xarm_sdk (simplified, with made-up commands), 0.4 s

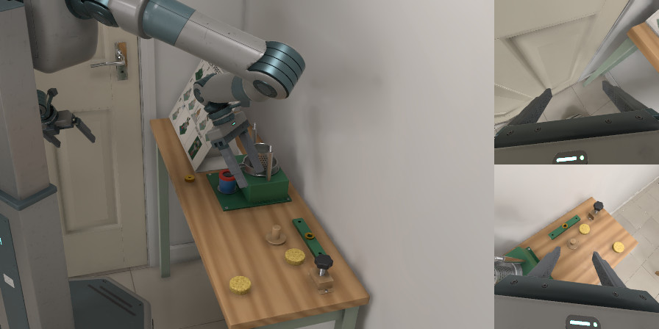R 272 -521 197, 6 -53 -85, -99 -12 0, 80. L 317 284 -12, 58 6 -81, 47 -84 27, 128. Base. Camera -864 -1281 1059, 71 48 -52, 59 -81 5
right.set_servo_cartesian([271.9, -520.7, 196.7, -179.8, -31.9, -83.4])
right.set_gripper_position(535)
left.set_servo_cartesian([317.4, 283.9, -11.7, 161.8, -31.0, 38.5])
left.set_gripper_position(850)
base.move(0.0, 0.0, 0.0)

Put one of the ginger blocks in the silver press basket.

right.set_servo_cartesian([181.5, -572.1, 153.0, -180.1, -32.3, -86.2])
left.set_servo_cartesian([317.0, 283.8, -11.6, 161.8, -31.1, 38.5])
base.move(0.0, 0.1, 0.0)
